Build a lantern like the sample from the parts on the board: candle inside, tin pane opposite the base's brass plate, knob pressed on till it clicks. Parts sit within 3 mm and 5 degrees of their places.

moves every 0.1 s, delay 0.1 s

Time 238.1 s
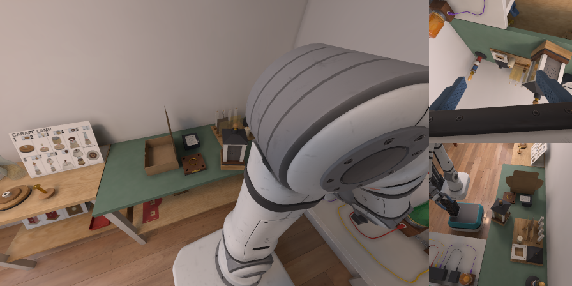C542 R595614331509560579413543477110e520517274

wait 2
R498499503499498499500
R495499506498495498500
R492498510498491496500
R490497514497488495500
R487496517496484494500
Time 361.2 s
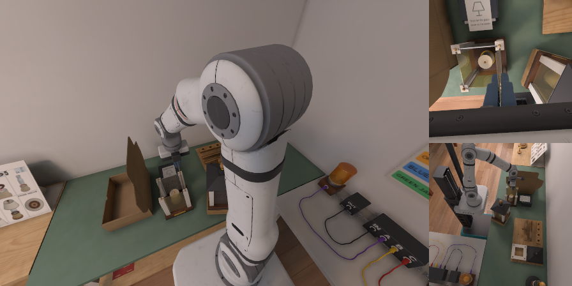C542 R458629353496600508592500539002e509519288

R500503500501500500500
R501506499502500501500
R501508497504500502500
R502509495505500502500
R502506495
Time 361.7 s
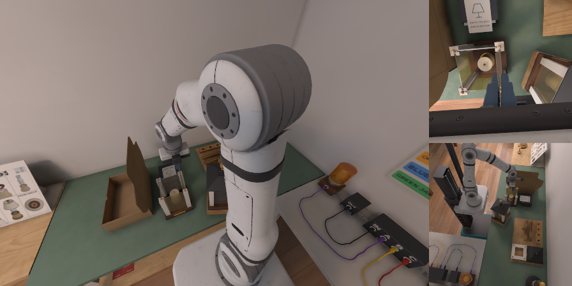C542 R458631352495599512592500539002e509519287

R501503498501500501500
R500500500
hold
R500501499
R500509500
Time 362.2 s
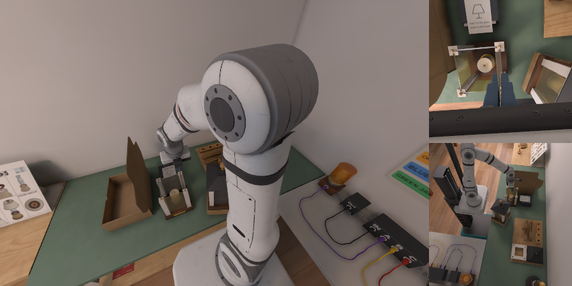C542 R458633351493599515592500539002e510518286

R500520500501500500500
R500531500
R500536499
R501539499
R501539499501500501500
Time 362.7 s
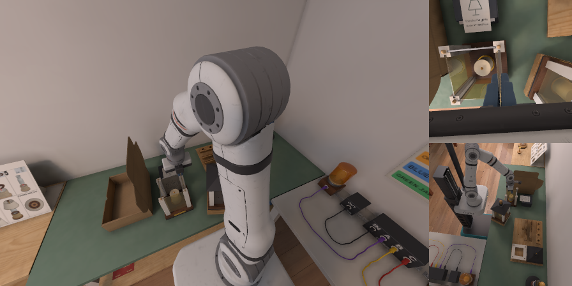C542 R458644351493599516592500539002e505520292

R501539499
R500536499
R500527499
R500517500501500500500
R500510500
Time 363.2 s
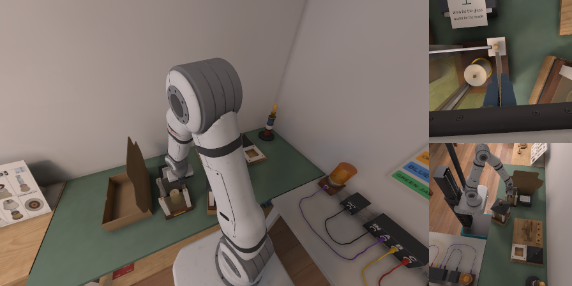C542 R458663351493598516592500539002e494525304

R500507500
R500504500
hold
hold
R500500500500500500528
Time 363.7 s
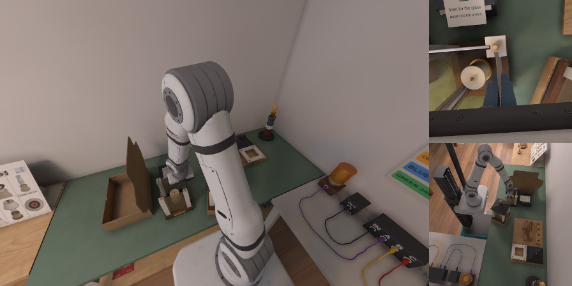C542 R458666351493598517592500539002e492527307

hold
hold
R500500500
hold
hold
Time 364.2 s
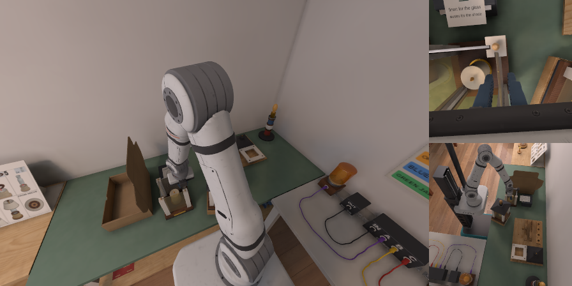C542 R458666351493598517592500539026e492527307

R500496499
R501488498
R502480497
R502476496
R502471496
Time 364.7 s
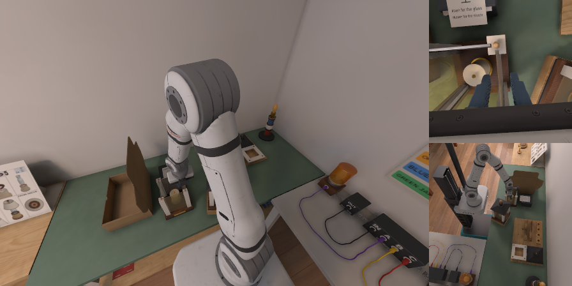C542 R459663350493598517592500539030e495525303

R503462498
R507455502
R513454507
R520459514
R528465520
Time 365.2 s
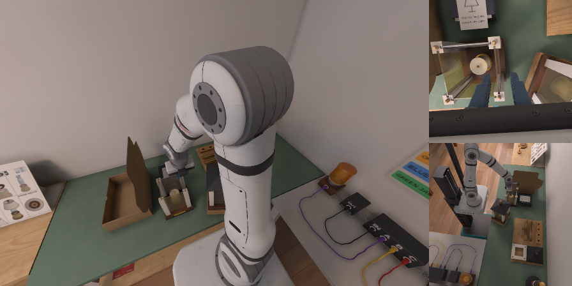C542 R462643350492598517592500539030e508519289

R535472525501500500526
R541480529
R544487532
R546494534
R547499534501501500500
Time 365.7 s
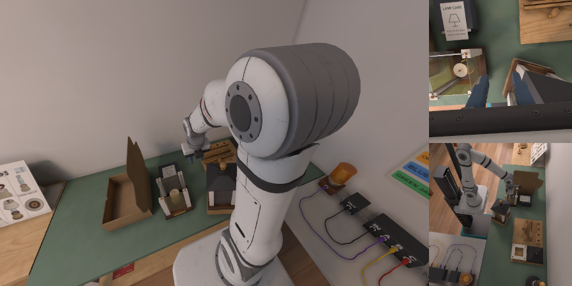C542 R480629363492598518592501540041e516518284

R547503533
R547505534502500499500
R547508534
R547510534
R547512533501501500500
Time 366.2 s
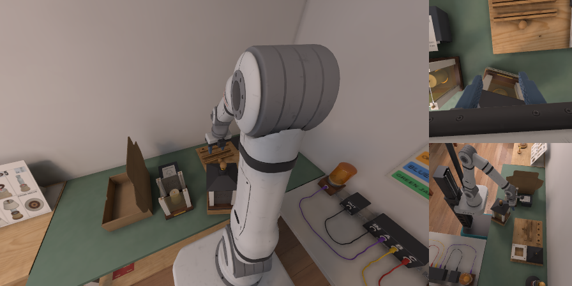C542 R504630380492598519592500540056e518519293

R546513533
R546514533
R546515533502500499500
R546516533
R545517532
